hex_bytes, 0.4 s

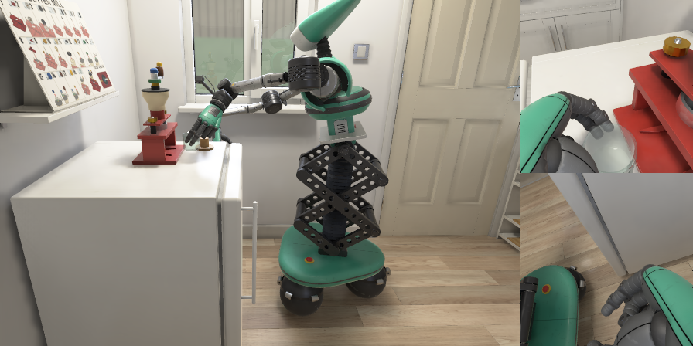R -128 500 1659, 77 63 2, -34 45 -83, 17, tips 15 24 124, 15 70 125, 7 43 74, -10 41 66, -21 39 60. L -230 305 1161, -57 82 0, -3 -2 100, 51, tips 15 -14 125, 23 -80 125, 6 -81 126, -10 -43 56, -22 -42 51. Base. Camera 1219, 1 35 94, 100 -2 0

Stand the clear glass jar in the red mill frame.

800800800800800800D2F8008008008008008008008008008008008008008008008338248258057D87DC9EE800800800800800800800800800800800800800800800800800800
